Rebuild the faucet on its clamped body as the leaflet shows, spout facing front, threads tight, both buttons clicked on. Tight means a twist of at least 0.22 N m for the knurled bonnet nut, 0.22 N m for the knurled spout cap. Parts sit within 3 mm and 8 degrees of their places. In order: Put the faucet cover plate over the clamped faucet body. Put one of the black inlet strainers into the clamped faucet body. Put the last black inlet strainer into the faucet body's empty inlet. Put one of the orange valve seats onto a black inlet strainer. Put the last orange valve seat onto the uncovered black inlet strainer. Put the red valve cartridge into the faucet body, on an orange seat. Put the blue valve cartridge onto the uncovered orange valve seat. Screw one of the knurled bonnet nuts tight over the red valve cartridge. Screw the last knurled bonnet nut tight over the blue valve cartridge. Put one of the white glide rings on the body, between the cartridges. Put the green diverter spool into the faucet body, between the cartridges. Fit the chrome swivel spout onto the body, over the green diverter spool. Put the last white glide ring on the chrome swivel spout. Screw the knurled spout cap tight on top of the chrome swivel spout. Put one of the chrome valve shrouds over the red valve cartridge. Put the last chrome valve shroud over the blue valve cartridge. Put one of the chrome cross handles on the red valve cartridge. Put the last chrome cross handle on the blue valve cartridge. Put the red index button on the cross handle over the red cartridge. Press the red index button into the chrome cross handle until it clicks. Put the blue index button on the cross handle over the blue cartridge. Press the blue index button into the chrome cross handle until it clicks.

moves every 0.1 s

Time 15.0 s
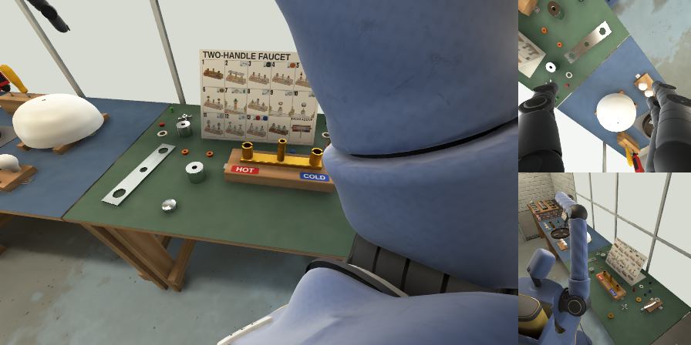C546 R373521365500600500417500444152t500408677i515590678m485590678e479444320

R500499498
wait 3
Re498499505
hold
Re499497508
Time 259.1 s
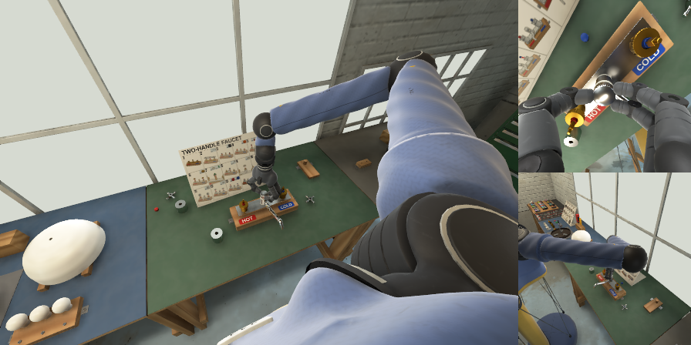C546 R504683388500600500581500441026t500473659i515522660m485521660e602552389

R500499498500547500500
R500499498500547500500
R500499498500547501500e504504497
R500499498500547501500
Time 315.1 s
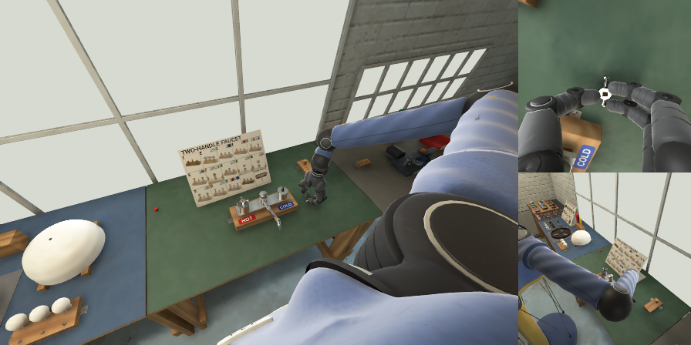C546 R564707402499600500563500422010t500482659i515514660m485514660e644561359

R484465478500505500500
R475460470500507500500
R468459469500508499500
R462458473499508499500e488493514
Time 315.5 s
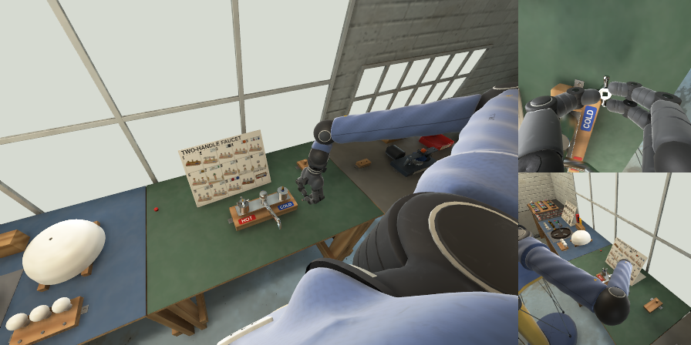C546 R554691392499600501555501416010t500482659i515514660m485514660e646559357

R456457486499509500500e479490522
R453459498499509500500
R455464506499508500500
R460472511499507500500
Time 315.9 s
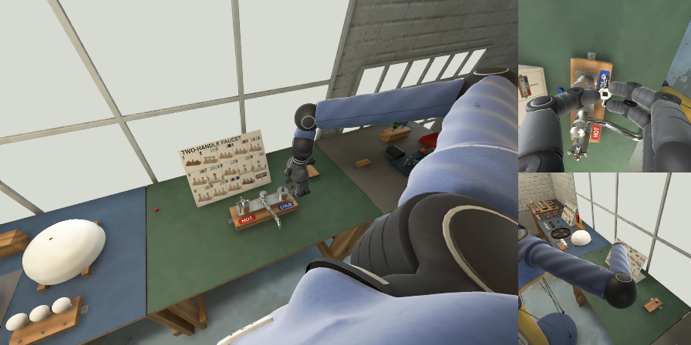C546 R535674390499600501543501410010t500482659i515514660m485514660e635554368

R468484510499506500500
R477496507500504500500
R487505502500502500500
R495508500
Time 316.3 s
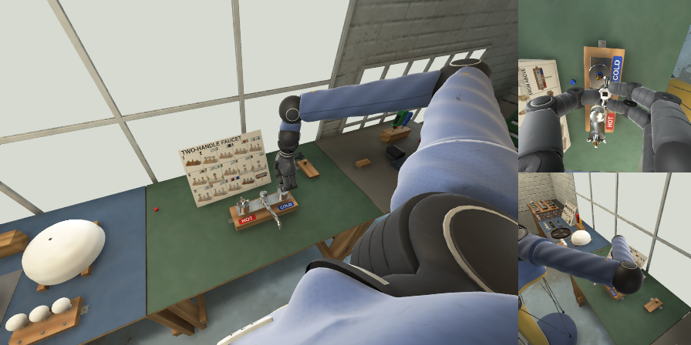C546 R525672394500600500537500407010t500482659i515514660m485514660e626553375

hold
hold
R500498498
hold
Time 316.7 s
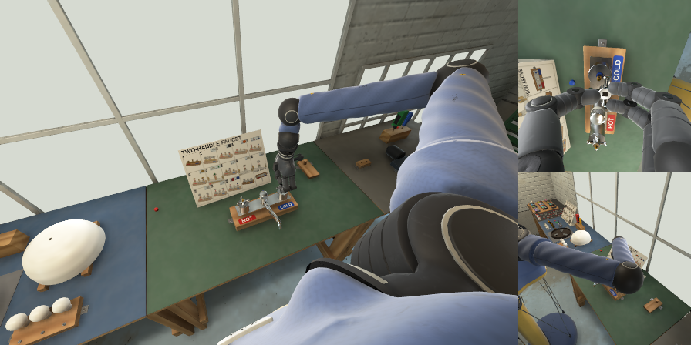C546 R525673394500600500537500407010t500482659i515514660m485514660e625553376

hold
hold
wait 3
R502500504500503500500
R505502509500505500500
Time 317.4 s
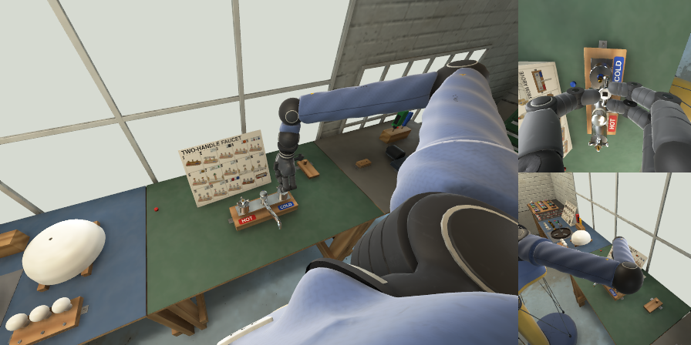C546 R525674395500600500535500406010t500482659i515514660m485514660e625553375

R506502509500504500500
R504501506501503500500
R502501502501502500500
R500503500e500498500
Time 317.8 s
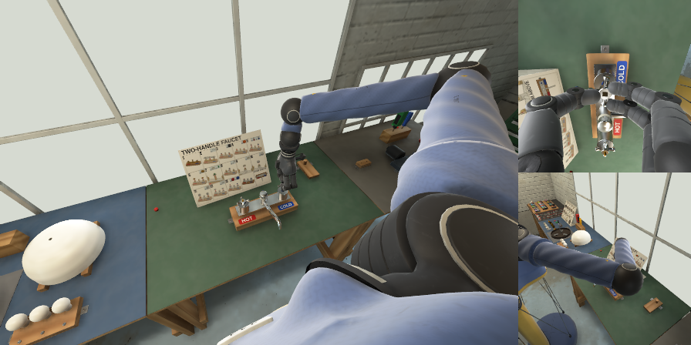C546 R527676398500600500531500405010t500482659i515514660m485514660e626554375

R500504499
R500504498
R500505498
R499504499
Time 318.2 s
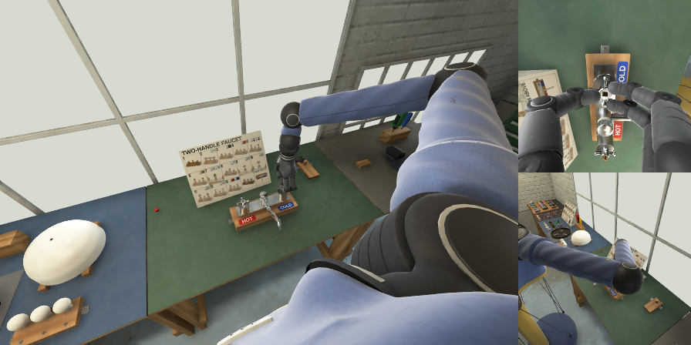C546 R527679398500600500531500405010t500482659i515514660m485514660e625555375

R499504499
R500505498
R500506498
R500506498
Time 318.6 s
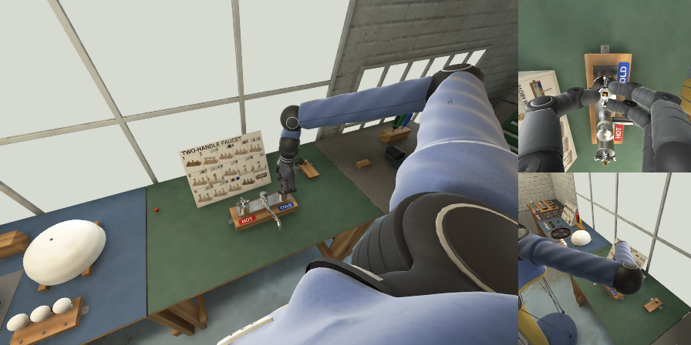C546 R527682398500600500531500405009t500482659i515514660m485514660e625556376

hold
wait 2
Rt500503499i500498499m500498499
Rt500501500i500499500m500499500
Rt500498500i500502500m500502500
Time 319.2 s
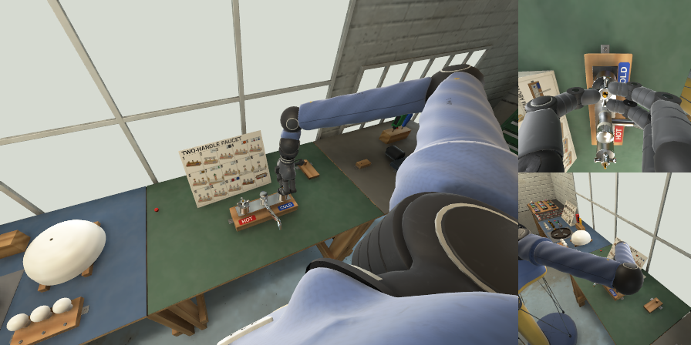C546 R527683398500600500531501405010t500482659i515514660m485514660e625556376

Rt500497500i500503500m500503500
R499499499t500495500i500505500m500505500
R499499499t500495500i500507500m500507500
hold
